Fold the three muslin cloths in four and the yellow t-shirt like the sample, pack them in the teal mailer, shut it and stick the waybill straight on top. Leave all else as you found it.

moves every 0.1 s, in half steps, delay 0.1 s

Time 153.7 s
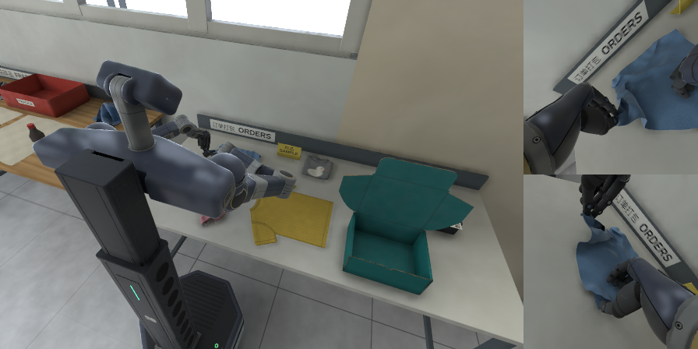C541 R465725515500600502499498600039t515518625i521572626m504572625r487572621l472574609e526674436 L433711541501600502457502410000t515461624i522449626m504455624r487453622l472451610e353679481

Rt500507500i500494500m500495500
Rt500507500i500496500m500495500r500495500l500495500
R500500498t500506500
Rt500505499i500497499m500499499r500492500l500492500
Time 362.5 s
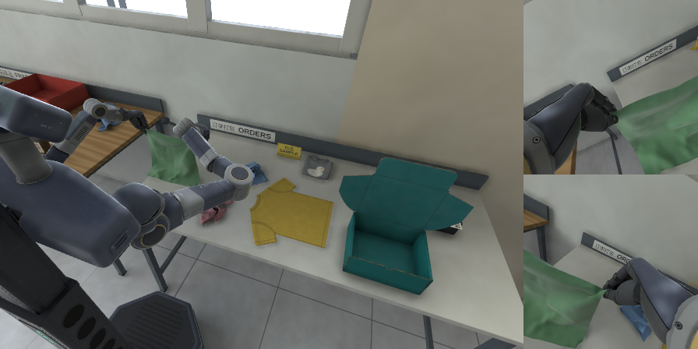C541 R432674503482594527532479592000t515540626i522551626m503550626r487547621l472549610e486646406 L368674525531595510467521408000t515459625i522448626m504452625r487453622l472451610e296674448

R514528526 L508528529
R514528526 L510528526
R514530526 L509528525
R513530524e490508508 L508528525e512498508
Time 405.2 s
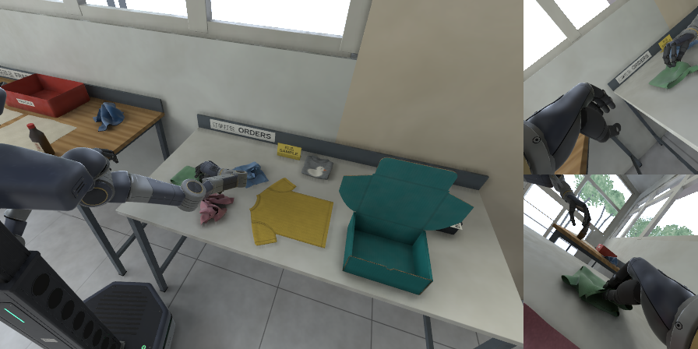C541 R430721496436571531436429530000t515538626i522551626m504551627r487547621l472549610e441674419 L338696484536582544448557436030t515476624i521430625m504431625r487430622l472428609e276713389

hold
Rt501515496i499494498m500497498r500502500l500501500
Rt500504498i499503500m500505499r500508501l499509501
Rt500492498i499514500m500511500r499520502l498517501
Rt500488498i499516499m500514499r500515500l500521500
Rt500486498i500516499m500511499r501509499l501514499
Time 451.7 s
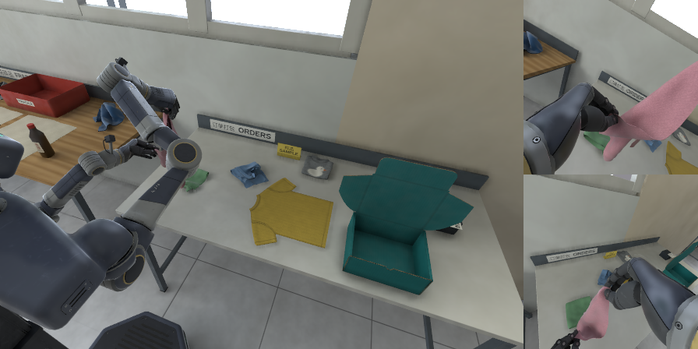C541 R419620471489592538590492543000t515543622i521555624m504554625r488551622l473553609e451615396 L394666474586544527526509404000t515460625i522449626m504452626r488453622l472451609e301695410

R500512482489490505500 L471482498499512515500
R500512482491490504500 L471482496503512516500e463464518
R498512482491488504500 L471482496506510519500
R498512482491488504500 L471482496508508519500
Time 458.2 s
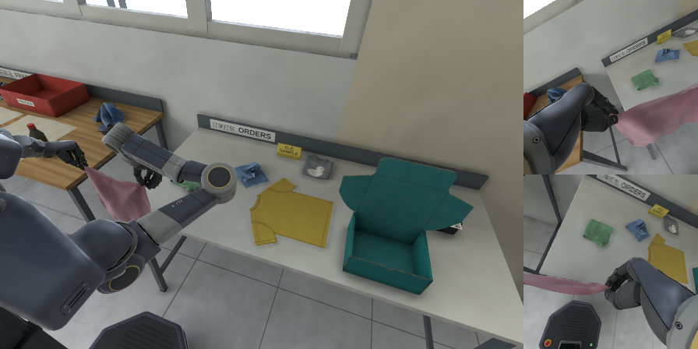C541 R403663420468594485554531578000t515543622i521555624m504554625r488551622l473553609e477622379 L340663442530595507467517407000t515460625i522449626m504451626r488453622l472451609e261671392

R512526526 L510524526
R514516538e500508502 L514516538
R517508541e498504502 L517510541
R517504541e497506505 L515504542
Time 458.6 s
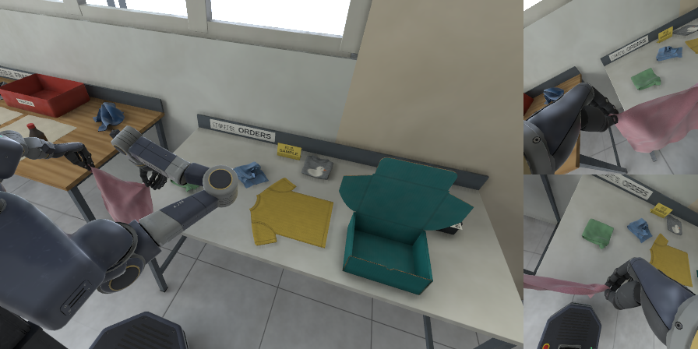C541 R406667428468594484554531578000t515543622i521555624m504554625r488551622l473553609e477625380 L343667450530595507467517407000t515460625i522449626m504451626r488453622l472451609e264673395

R515502540e497504505 L515500540
R515500540 L515500540
R515500540 L515500542
R515502540 L515500542
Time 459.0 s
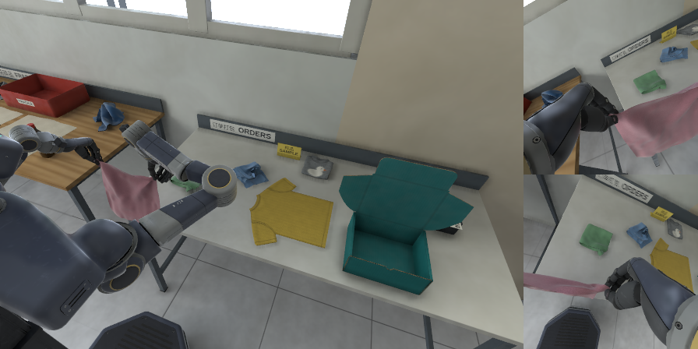C541 R409668436468594484554531578000t515543622i521555624m504554625r488551622l473553609e476625381 L346668458530595507467517407000t515460625i522449626m504451626r488453622l472451609e266672400

R515502542 L515502540e512490526
R517502541 L515504540e511490524
R517504539 L515504540e514492526
R515506540 L515506540e516494525
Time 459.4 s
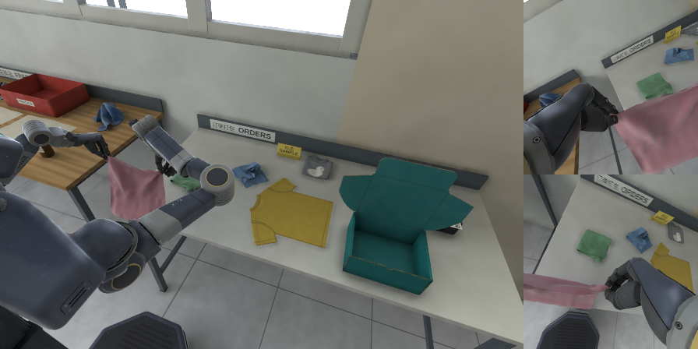C541 R413669446468594484554531578000t515543622i521555624m504554625r488551622l473553609e475627383 L349668468530595507467517407000t515460625i522449626m504451626r488453622l472451609e269669406

R514508538 L514508538
R514510536e487516515 L514508536
R514512534 L514510534
R513516530 L513516532
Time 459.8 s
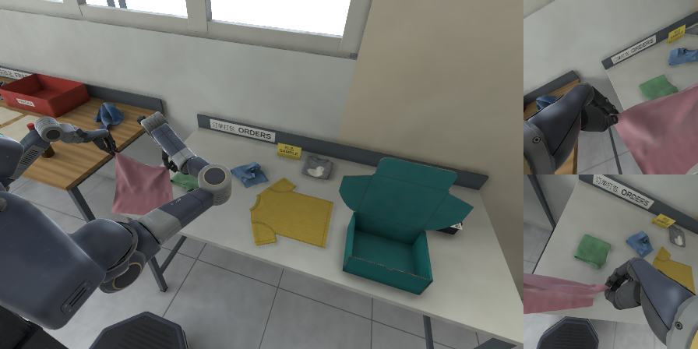C541 R416671456468594484554532578000t515543622i521555624m504554625r488551622l473553609e472630386 L352671478530595507467517407000t515460625i522449626m504451626r488453622l472451609e273668412

R512522528 L512522528
R510526528 L510526528
R510530528 L510530528
R510534528 L510534526
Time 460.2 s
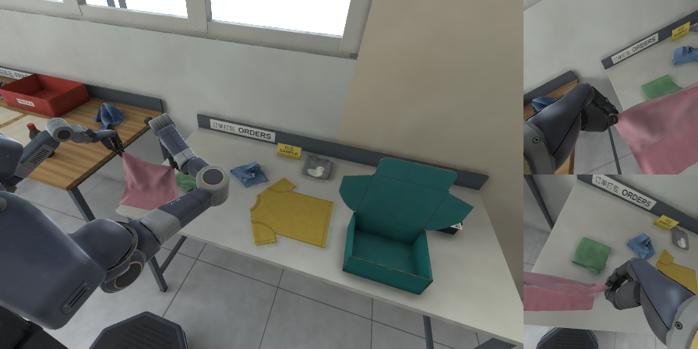C541 R418677462468594484554531578000t515543622i521555624m504554625r488551622l473553609e469633388 L355677485530595507467517407000t515460625i522449626m504451626r488453622l472451609e276671414

R512536526 L512536526e513510505
R511538524 L511538524e511510504
R511538524 L509538523
R509538523 L509538523
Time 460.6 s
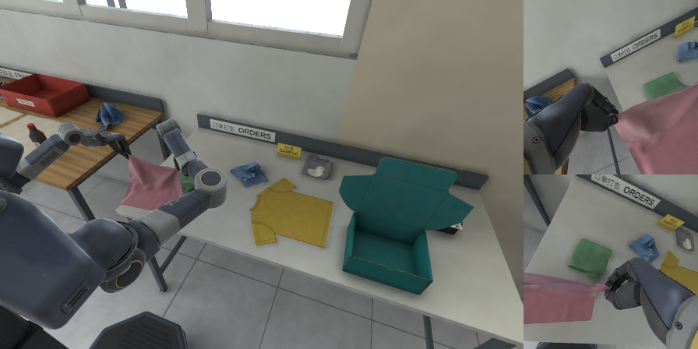C541 R421686469468594484554532578000t515543622i521555624m504554625r488551622l473553609e467638390 L357686491530595507467517407000t515460625i522449626m504451626r488453622l472451609e279673415

R509536521 L509534523
R508534519 L508532519
R507528515e489510506 L507528515
R506520509e490504508 L504520509
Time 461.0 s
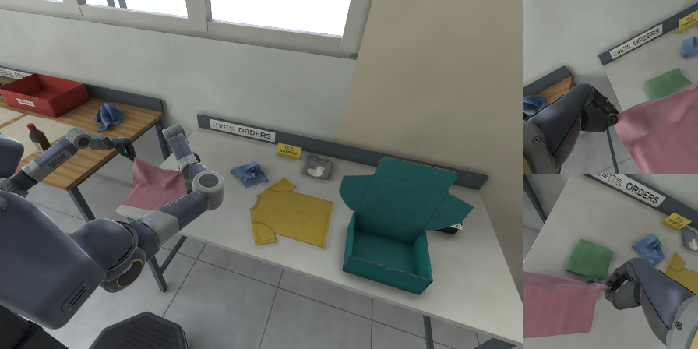C541 R422693473468594484554531578000t515543622i521555624m504554625r488551622l473553609e465641392 L359692495530595507467517407000t515460625i522449626m504451626r488453622l472451609e281676415

R503512505 L501514504
R500506500 L502506500
hold
hold
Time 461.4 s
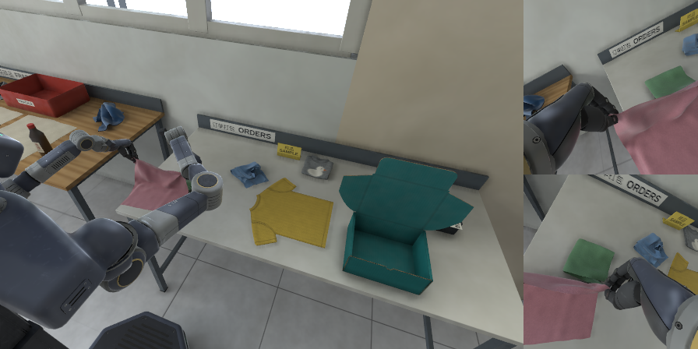C541 R423695474468594484554531578000t515543622i521555624m504554625r488551622l473553609e464642392 L359695496530595507467517407000t515460625i522449626m504451626r488453622l472451609e282677415

hold
hold
hold
R502504502 L499500496502498500500
R504510507496500501500 L498502492504496501500
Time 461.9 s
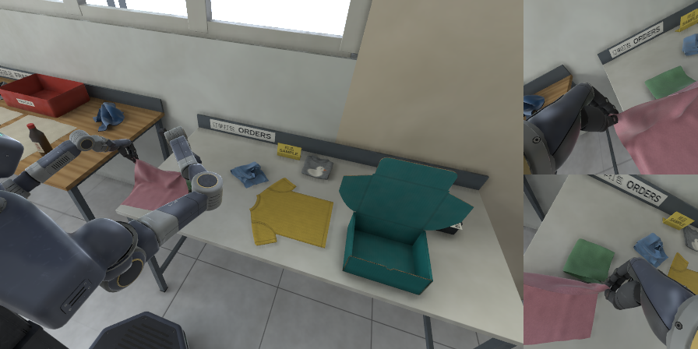C541 R423695475468594484554531578000t515543622i521555624m504554625r488551622l473553609e464642392 L359695496530595507468517407000t515460625i522449626m504451626r488453622l472451609e282677415

R503514512494498501500 L495506485507494503500
R501518512492498502500 L494508481509494504500
R500520508492500502500 L493510477511494504500
R500518502490500500500 L492510473511494502500e492522471
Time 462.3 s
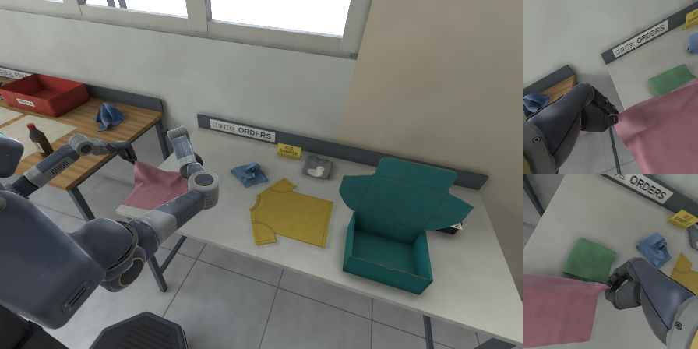C541 R423699477468592479553536577000t515543622i521555624m504554625r488551622l473553609e459644395 L358697494527595514471522407000t515460625i522449626m504452626r488453622l472451609e281681410

R498516492492500502500 L491510469510496500500e491524467
R492512483492500502500 L491512469508496500500e494528464
R492510475492500502500 L491512467508496500500e497530460
R489510470492500502500 L489512468508498500500
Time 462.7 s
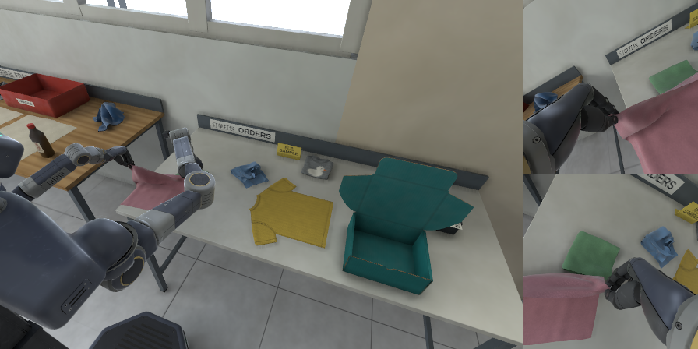C541 R422702476467591474552541575000t515543622i521555624m504554625r488551622l473553609e457645396 L356699489527594521474528408000t515460625i522449626m504452626r488453622l472451609e280686404

R490510463493502504500 L489514468508498500500
R488510464493502504500 L490514465508498500500
R488510464492500502500 L490514465510498500500
R488510464492500502500e507502496 L489514468510498498500
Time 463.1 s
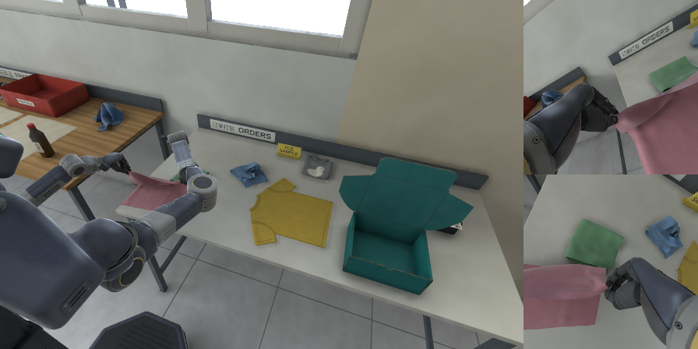C541 R419705469465588469552546572000t515543622i521555624m504554625r488551622l473553609e460647395 L353703482526592528476534409000t515460625i522449626m504452626r488453622l472451609e280693393

R489512468492500502500 L489514468508498498500
R492514471493502504500 L491516469508498500500
R492516471493502504500 L491516469508500500500
R492514473493500504500 L492518471508500498500e506514445
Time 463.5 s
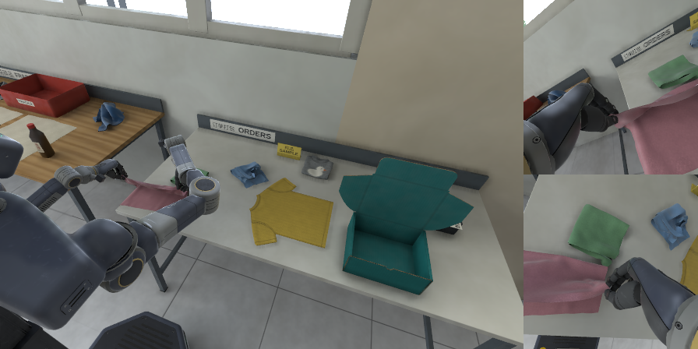C541 R416708461463585464552552568000t515543622i521555624m504554625r488551622l473553609e462649393 L350707475527590536478542412000t515460625i522449626m504452626r488453622l472451609e283701376

R492514473492500502500 L492518471508498498500e505510446
R492516473492502502500 L490520472508498498500
R490518474492502502500 L490520472508500498500e488494454
R491518475495500503500 L490520474508500498500e457470473
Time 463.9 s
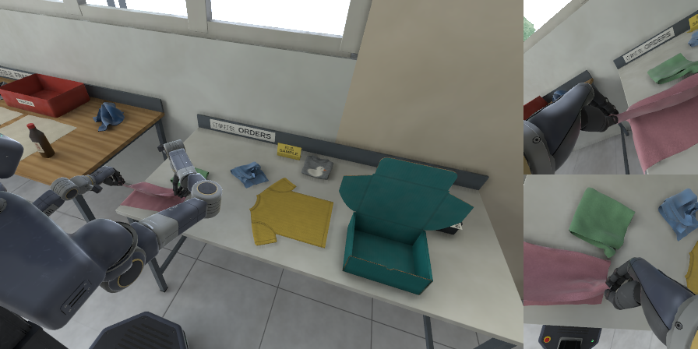C541 R414712456461582459551556565000t515543622i521555624m504554625r488551622l473553609e463652392 L348711469527587541479547414000t515460625i522449626m504452626r488453622l472451609e283701364

R492518475495500503500 L490522474508498498500e431448493
R494520475492502502500 L490524472508498498500e428440506
R492520475492502502500 L490522472508500498500e437442510
R493518477494502501500 L490522474507500496500e451448509
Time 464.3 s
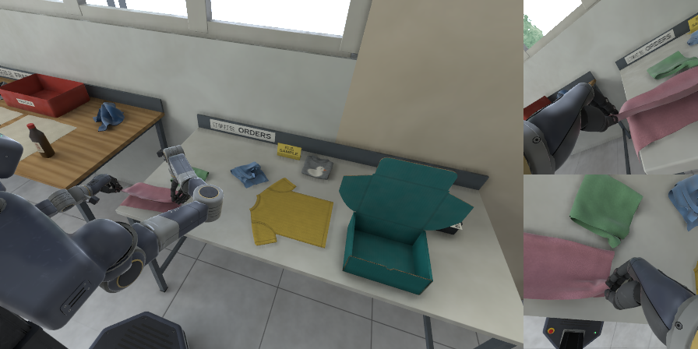C541 R413716451459580456551560562000t515543622i521555624m504554625r488551622l473553609e464654391 L346715465528584547480552417000t515460625i522449626m504452626r488453622l472451609e272693363

R493518477494502501500 L492520475507500496500e465458510
R496516480494500501500 L493518479506500499500e474468510
R497512486496500501500 L495512485506500499500e484478510
R498508490 L497508488e491488506
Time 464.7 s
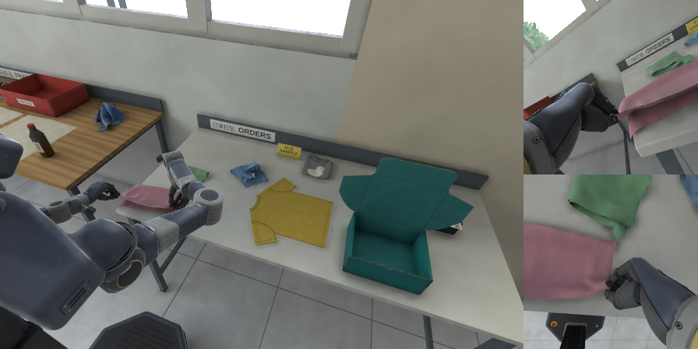C541 R411720446458577452551564558000t515543622i521555624m504554625r488551622l473553609e464657390 L344720459529581551481557420000t515460625i522449626m504452626r488453622l472451609e262682364

R498504492498500500500 Le497494505
R501500496
hold
hold
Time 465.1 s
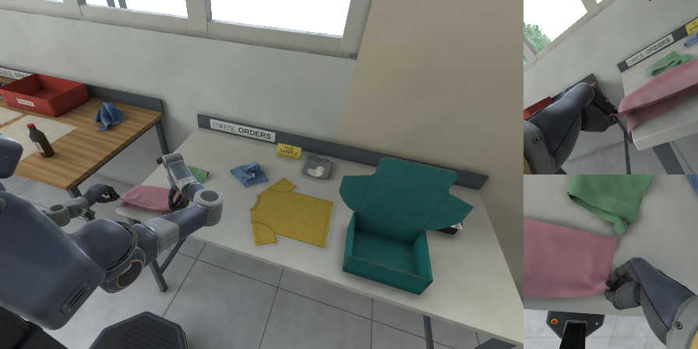C541 R411721445458576451551565557000t515543622i521555624m504554625r488551622l473553609e464657390 L344721459530580552481558421000t515460625i522449626m504452626r488453622l472451609e262681364

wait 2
R502496498t501501500i500498500m500501500r500501500l500501500 L500498498502500500500t501491497i499506498m500502498r499498500l500498500
R503496497t501494501i500504500m500506500r499507500l499506500 Lt501500498i499497500m500493499r499493500l499491501
R503496497t500487502i500510501m500511501r500513501l499512500 Lt501511499i499487500m500485500r499482501l499483501
R503496497t500485502i500511501m500511501r500511500l500511500 Lt501515499i499487499m500482500r500485500l500483500
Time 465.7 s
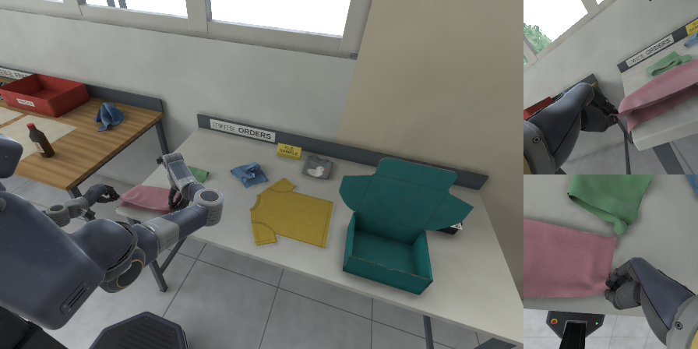C541 R411720445458576451551565557001t515540623i521556624m504557624r487554622l472556609e464657390 L344721459530580553481559421000t514461625i521449626m504449625r487449621l471447610e262682364

R503496497r501507499l500508500 Lt500515500i500484499m500486500r501490500
R505498497r500506499l501506500 Lt500508500i500490499r501492500l501493499
R511498494 L498498498t500502500i500495500l501496500e492492512
R518498490i500501500 L495498497r500496500e489486515
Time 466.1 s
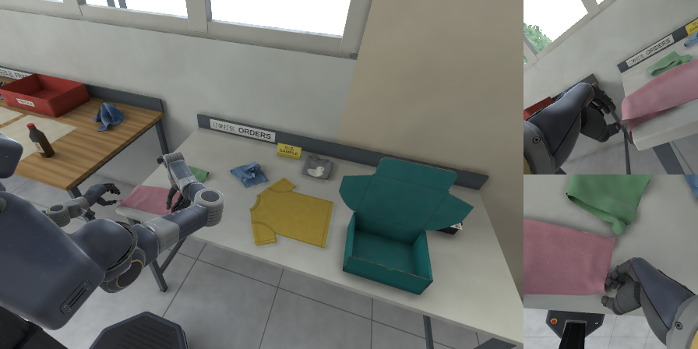C541 R412720445458576451551565557024t515527625i521566626m504566625r488565621l472567609e465657389 L344721459530580553482559421028t515475624i521432625m504432625r488434622l472431609e262681364

R526496488r500501500 L493498497e490486512
R532492487502500500500l500501500 L489498498e492486508
R532484487505492497500 L486498501e489484506
R528476490511484494500 L486498501e491484506
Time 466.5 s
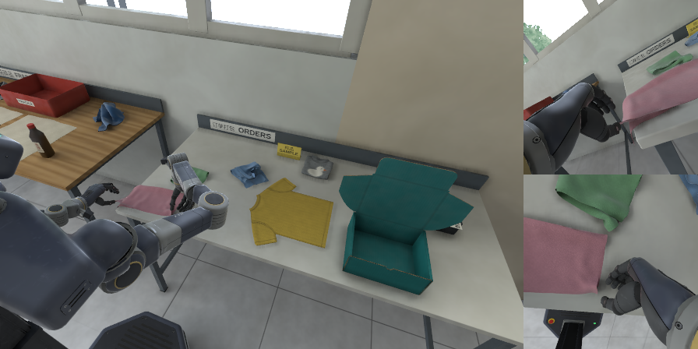C541 R418719443458577452551564558025t515527625i521566626m504566625r488567622l473569609e470656385 L342721459530580553482559421028t515475624i521432625m504432625r488431622l473430610e259678366

R525466491512482491500 L484498500e491482506
R521460491512482491500 L485498499e489482506
R519460492512480491500 L488498501e490484510
R517464494512480491500 L490496502e492484512
